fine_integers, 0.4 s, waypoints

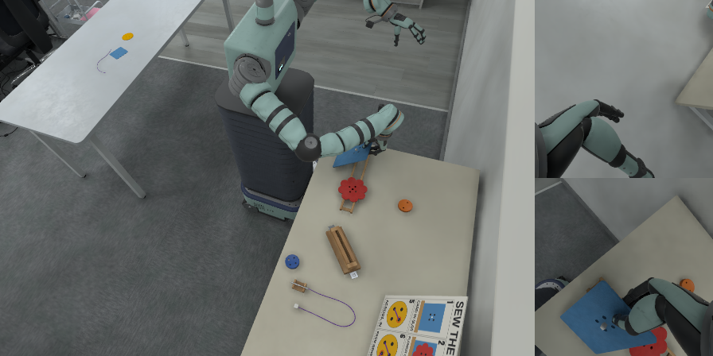R 466 -144 103, -70 -2 -72, 72 1 -70, 0, tips 13 34 103, 18 46 104, 4 46 103. L 499 239 300, 41 -9 -91, -89 19 -42, 81, tips 13 10 103, 18 -89 104, 3 -90 105. Base. Camera 549 -959 1149, -31 45 -84, 91 40 -12
46605,-14391,10313,-17555,-17932,7299,0,1316,3352,10328,1774,4577,10366,356,4622,10310,49906,23881,30014,-17764,22035,-4920,8060,1278,1029,10333,1783,-8900,10427,341,-8951,10525,0,0,0

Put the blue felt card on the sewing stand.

45183,-15511,14774,-18356,-19823,5598,0,1416,4552,9828,1674,3976,10166,364,4368,10228,49885,23853,30028,-17770,22034,-4917,8060,1268,1025,10334,1784,-8896,10429,341,-8945,10527,7,10,-1
